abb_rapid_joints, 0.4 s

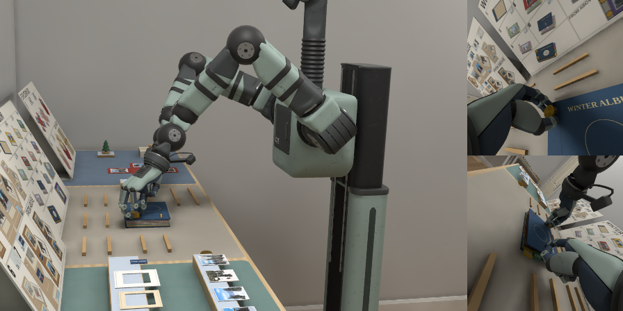R joints 118 19 42 107 1 7 -64, 498 31 15, 12 20 -97, 49 84 23, 0, tips 28 66 79, 24 92 102, 5 34 54, -8 31 49. L joints 137 2 20 107 38 1 31, 547 196 33, 0 -1 -100, -85 -52 0, 17, tips 13 -25 104, 19 -55 105, 5 -55 104, -9 -34 53. Torso joints 607. Base. Camera 655 1667 469, -22 -96 -19, -97 22 3
T_ROB_R: MoveAbsJ [117.9,19.4,41.7,107.4,1.0,7.3,-64.2], vmax, fine, tool0;
T_ROB_R: g_MoveTo 0.0;
T_ROB_R: Set_thumb [27.8,66.0,79.4];
T_ROB_R: Set_index [24.3,92.4,101.5];
T_ROB_R: Set_middle [4.6,33.5,53.8];
T_ROB_R: Set_ring [-8.4,31.4,49.4];
T_ROB_L: MoveAbsJ [136.8,2.1,20.4,107.2,38.2,1.1,30.7], vmax, fine, tool0;
T_ROB_L: g_MoveTo 17.2;
T_ROB_L: Set_thumb [13.0,-25.0,103.8];
T_ROB_L: Set_index [19.3,-54.9,104.6];
T_ROB_L: Set_middle [4.6,-54.6,103.8];
T_ROB_L: Set_ring [-8.7,-33.8,53.0];
Set_torso [606.8];
Set_base [0.0,0.0,0.0];

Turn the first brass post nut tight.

T_ROB_R: MoveAbsJ [117.6,18.7,41.3,106.9,1.9,6.8,-64.0], vmax, fine, tool0;
T_ROB_R: Set_thumb [27.2,66.7,79.6];
T_ROB_R: Set_index [22.3,78.4,105.5];
T_ROB_R: Set_middle [4.6,33.5,53.7];
T_ROB_R: Set_ring [-8.4,31.4,49.3];
T_ROB_L: MoveAbsJ [138.6,7.0,17.3,110.0,28.2,6.9,13.5], vmax, fine, tool0;
T_ROB_L: g_MoveTo 2.1;
T_ROB_L: Set_thumb [15.0,-46.8,95.9];
T_ROB_L: Set_index [18.3,-42.9,101.6];
T_ROB_L: Set_middle [4.7,-44.7,100.8];
T_ROB_L: Set_ring [-8.7,-33.8,49.9];
Set_base [0.1,0.2,0.0];
